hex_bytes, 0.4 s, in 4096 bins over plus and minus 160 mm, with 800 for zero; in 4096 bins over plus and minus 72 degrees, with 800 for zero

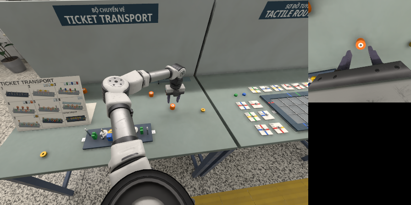R 125 572 566, 0 100 -1, 99 0 12, 50. Base. Camera 1470, 0 72 69, 100 0 0

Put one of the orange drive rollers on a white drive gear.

80F81D86F7F58018008C4800800800
